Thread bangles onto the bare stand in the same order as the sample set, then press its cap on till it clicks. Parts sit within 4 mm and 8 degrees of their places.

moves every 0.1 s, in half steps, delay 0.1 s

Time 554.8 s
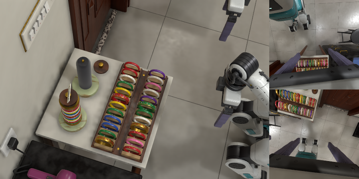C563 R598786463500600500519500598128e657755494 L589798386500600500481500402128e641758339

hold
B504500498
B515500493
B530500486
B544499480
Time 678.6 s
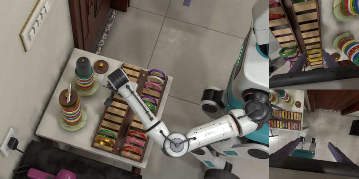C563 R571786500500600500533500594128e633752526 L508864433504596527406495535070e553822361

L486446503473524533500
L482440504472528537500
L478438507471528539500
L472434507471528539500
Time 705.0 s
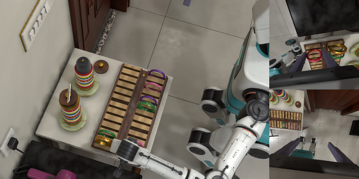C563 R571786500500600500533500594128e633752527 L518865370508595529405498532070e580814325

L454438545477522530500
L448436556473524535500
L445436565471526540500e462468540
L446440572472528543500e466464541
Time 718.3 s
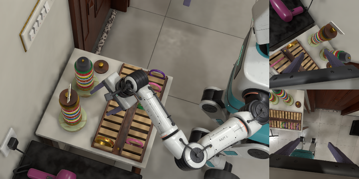C563 R571786500500600500533500594128e633752526 L489843402463592513431463562091e564805342

L512554419522472451500
L510552425520474452500
L508548437517476457500
L507542445515478463500
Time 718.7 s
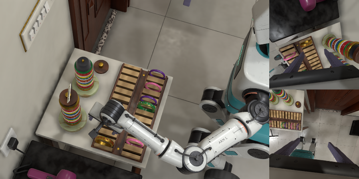C563 R571786500500600500533500594128e633752526 L491854386493597525411483542091e563809343

L505534457511482470500
L504524472508486477500
L502516482504490484500
L500510487502494490500
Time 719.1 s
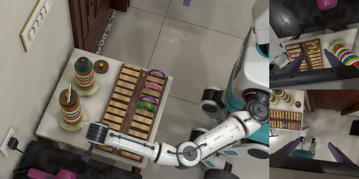C563 R571786500500600500533500594128e633752526 L492860378508594532405498531091e560811348

hold
L499502497501498498500
hold
hold
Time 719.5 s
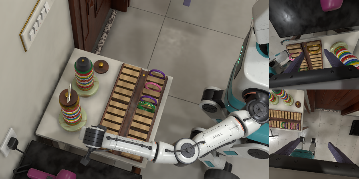C563 R571786500500600500533500594128e633752526 L492861378510594533404500529091e559811350

hold
hold
L500518500
L500538500
L498548499
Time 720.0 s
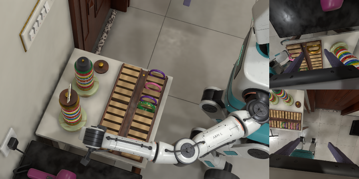C563 R571786500500600500533500594128e633752526 L492863378510594533404500530091e559813349

L500546500
L500536500
L500522500500500500474
L500510500
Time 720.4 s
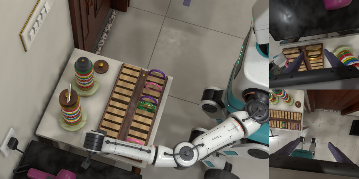C563 R571786500500600500533500594128e633752526 L492872378510594533404500529091e560816348

hold
hold
hold
hold
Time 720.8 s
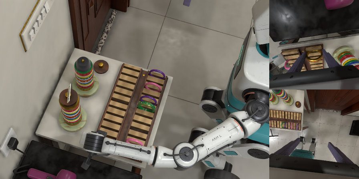C563 R571786500500600500533500594128e633752526 L492873378510594533404500529074e560817348

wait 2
L500480500
L499460502
L497450508495506507500e503470499
L495450513489510513500
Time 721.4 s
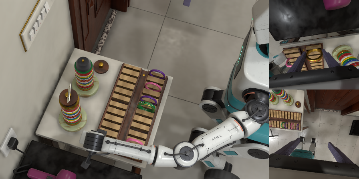C563 R571786500500600500533500594128e633752527 L492867378510594532405499530074e560813348

L493446521484514520500
L490444528482518526500
L486440538479522529500
L483438547476524532500
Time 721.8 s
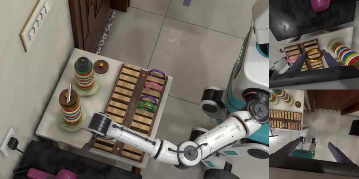C563 R571786500500600500533500594128e633752527 L490855383497598520410488542074e561807347

L480438556473526535500
L480438563471526539500
L475438570471528540500
L472440577471530540500e489466536
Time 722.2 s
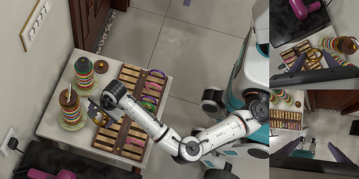C563 R571786500500600500533500594128e633752527 L486842396472596502425477562074e559802351

L470444583468530542500e489466543
L467446586467528544500e487472548
L464452589469530544500e486476550
L463458591469530544500
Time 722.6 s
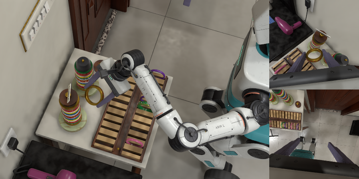C563 R571786500500600500533500594128e633752526 L479830414442581489449475583074e557795362

L466466590470530542500
L469472587470528542500
L472484579471528540500
L476494572473526535500
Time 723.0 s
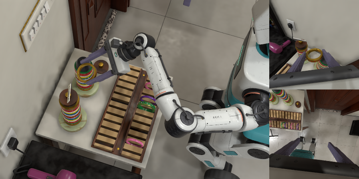C563 R571786500500600500533500594128e633752526 L471823433418555489476484596074e554794372

L483504558477522528500
L489510543482516521500
L493512525489512513500
L497508514493508508500
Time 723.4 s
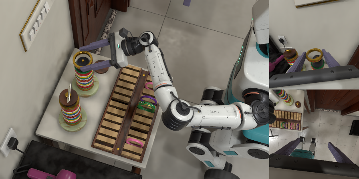C563 R571786500500600500533500594128e633752526 L468824445407537494492497600074e552796377

L498504506
L499502502497502501500
hold
hold
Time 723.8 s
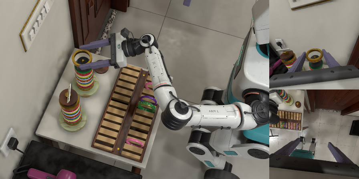C563 R571786500500600500533500594128e633752526 L467825446406535496496500600074e552796377

hold
L502516501
L502532501
L501544498
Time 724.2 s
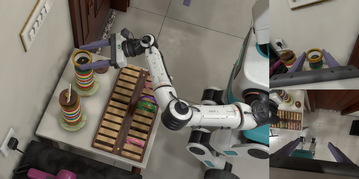C563 R571786500500600500533500594128e633752526 L468827446406535496495500600074e552798377

L501544498
L500534500
L500524500500498500517e498504506
hold
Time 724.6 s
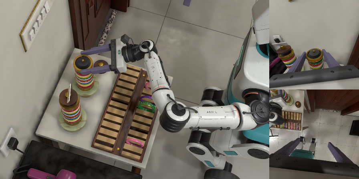C563 R571786500500600500533500594128e633752526 L468835446406534496495500600074e551801377

L500502500
hold
hold
hold
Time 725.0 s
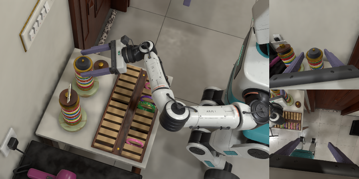C563 R571786500500600500533500594128e633752527 L468836446406534495495500600091e551801378

L516500502
L535504502503498499500
L545512504503496497500
L548524509502498494500
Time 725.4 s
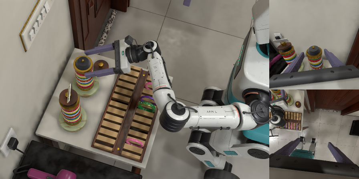C563 R571786500500600500533500594128e633752527 L474837446407535494493499600091e551801377

L546536521500500489500
L540546529499502485500
L533554539500504481500
L524558547499508478460
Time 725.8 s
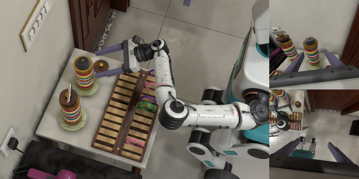C563 R571786500500600500533500594128e633752527 L483847452411545496495499600091e550803381

L516560550500510477460
L509558552500512477460
L501556551498514476500
L496550547499514478482e499510527
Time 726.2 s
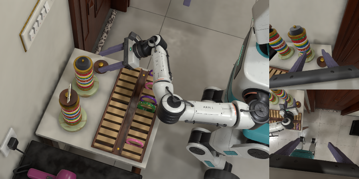C563 R571786500500600500533500594128e633752526 L485859463420560502503500600050e549807388

L495540537500512483500
L495526526500510489500
L494516517501508492500
L496512511500506494500
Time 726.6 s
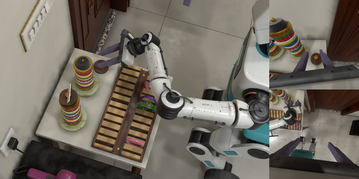C563 R571786500500600500533500594128e633752526 L484866470427568508510500599050e549809392

L498508506
L499504504499502497500
hold
hold
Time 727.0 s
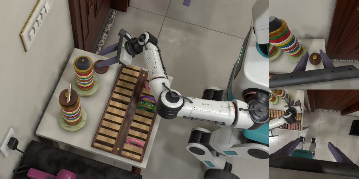C563 R571786500500600500533500594128e633752526 L483867471428569508512500599050e549809393

L500500500
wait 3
L498518499500502500492
L499536497
L499544497
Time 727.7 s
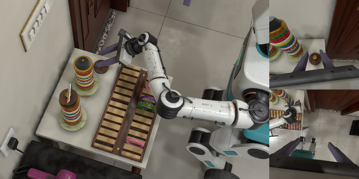C563 R571786500500600500533500594128e633752527 L483870471428569509513500599050e549811392

L500542500
L500530500
L500518500501500498460
L500508500500500500460
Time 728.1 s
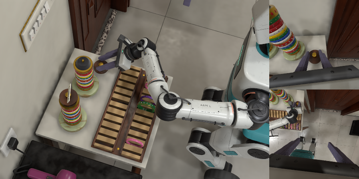C563 R571786500500600500533500594128e633752527 L483877470429569509513500599033e549815393

L500502500500500500478
hold
hold
hold
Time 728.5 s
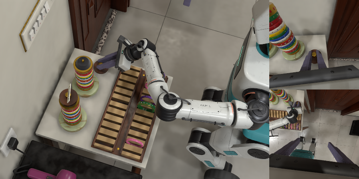C563 R571786500500600500533500594128e633752527 L483878470429569509513500599020e549815393

L503484497
L504464495
L503442491
L505430487
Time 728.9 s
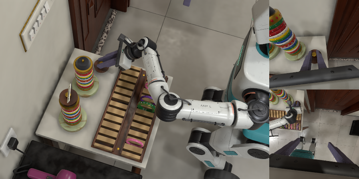C563 R571786500500600500533500594128e633752527 L484871469429570509513500599020e549812391

L505418485500498500500
L505412485e507454481
L504408482e509450480
L503406480e511452483
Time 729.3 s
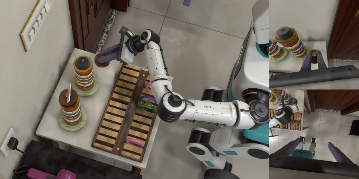C563 R571786500500600500533500594128e633752527 L485852466429569509512500599020e550802386

L501408479
L497410478
L494416476
L492426476
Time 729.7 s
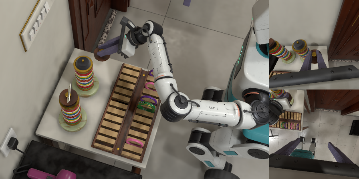C563 R571786500500600500533500594128e633752526 L484832461429570509513500599020e552794383

L490446480
L491464484
L491478488
L495486492
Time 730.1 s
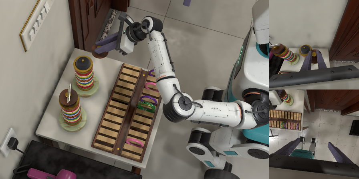C563 R571786500500600500533500594128e633752526 L483824457429570509512500599020e554791381

L497490497
L499494497
hold
L500498500
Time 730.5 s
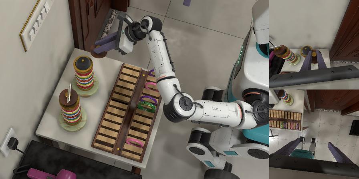C563 R571786500500600500533500594128e633752526 L482822456429570509512500599020e554790381

hold
hold
L500500500
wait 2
L491498495
L481498487
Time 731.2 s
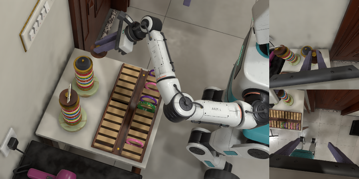C563 R571786500500600500533500594128e633752526 L481822456429570509512500599020e554790381

L471500479
L463500474
L457500472
L457500472
